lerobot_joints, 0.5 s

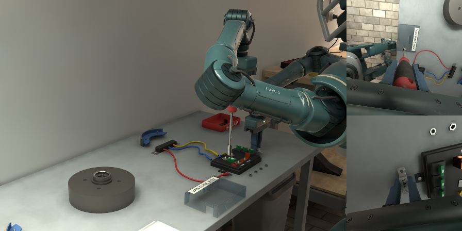R joints 94 35 -110 111 -94 72 -105, 403 -122 25, 0 0 -100, -1 100 0, 17. L joints 129 64 -89 126 -54 108 151, 291 244 311, 0 0 -100, 99 -12 0, 34. Torso joints 344. Base. Camera -339 1278 652, 60 -74 -31, -77 -64 2
{"right_j1.pos": 93.5, "right_j2.pos": 35.4, "right_j3.pos": -110.4, "right_j4.pos": 110.9, "right_j5.pos": -93.9, "right_j6.pos": 71.8, "right_j7.pos": -105.0, "right_grip.pos": 15, "left_j1.pos": 129.1, "left_j2.pos": 63.8, "left_j3.pos": -89.4, "left_j4.pos": 125.7, "left_j5.pos": -53.9, "left_j6.pos": 107.9, "left_j7.pos": 150.7, "left_grip.pos": 31, "t1.pos": 343.6, "forward.pos": 0.0, "left.pos": 0.0, "turn_left.pos": 0.0}

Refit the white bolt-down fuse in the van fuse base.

{"right_j1.pos": 97.1, "right_j2.pos": 29.0, "right_j3.pos": -106.8, "right_j4.pos": 109.1, "right_j5.pos": -88.3, "right_j6.pos": 75.5, "right_j7.pos": -101.7, "right_grip.pos": 10, "left_j1.pos": 128.8, "left_j2.pos": 64.1, "left_j3.pos": -89.5, "left_j4.pos": 126.1, "left_j5.pos": -54.3, "left_j6.pos": 107.6, "left_j7.pos": 150.6, "left_grip.pos": 0, "t1.pos": 346.6, "forward.pos": -0.1, "left.pos": 0.0, "turn_left.pos": 0.0}
